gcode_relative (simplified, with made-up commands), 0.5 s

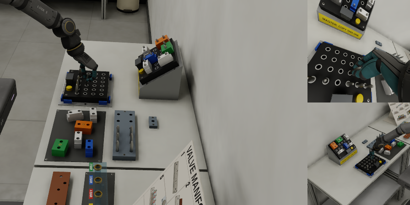R 449 166 68, -10 22 -97, 89 -41 -19, 4, tips 12 29 104, 17 46 106, 4 45 104. Base. Camera 568 -1222 880, 8 83 -55, 100 -5 8

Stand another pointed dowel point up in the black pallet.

G91 G1 X-2.6 Y2.0 Z-4.6 A-7.1 B-5.5 C0.2 S0.0
